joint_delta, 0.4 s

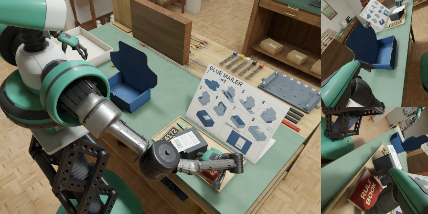R joints 25 60 -42 52 120 -72 -141, 398 -470 844, 32 6 -95, -16 99 1, 96, tips 15 -13 123, 24 106 124, 6 106 126, -10 40 66, -21 39 59. L joints 40 123 -74 128 139 -29 -72, 262 392 1040, 0 0 -100, -71 70 0, 96, tips 15 12 123, 24 -106 124, 6 -106 125, -10 -40 66, -22 -39 60. Torso joints 400. Base. Camera -191 -793 1847, 47 52 -71, 74 -67 0

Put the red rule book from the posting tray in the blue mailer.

R505494499490496498497500t500500500i500500500m500500500r500500501l500500500 Lt500500500i500500500m500500500r500500501l500500500 B500500500
